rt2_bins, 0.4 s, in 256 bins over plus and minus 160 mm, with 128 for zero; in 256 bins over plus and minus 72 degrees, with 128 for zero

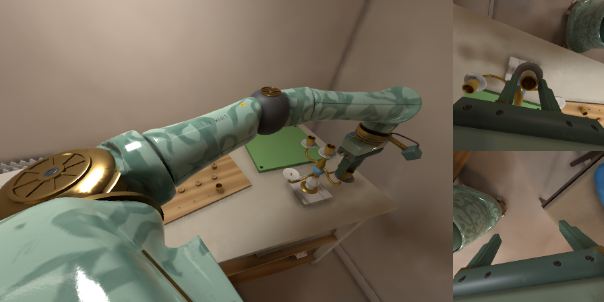R 304 -399 771, 0 0 -100, 58 -82 0, 110. L 616 92 1014, -1 0 -100, -95 32 1, 38. Base. Head 50 41. Camera 117 64 1390, 48 58 -66, 77 -64 0

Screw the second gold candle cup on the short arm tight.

0 128 128 128 128 128 128 0 128 128 128 128 128 128 215 128 128 128 128 128
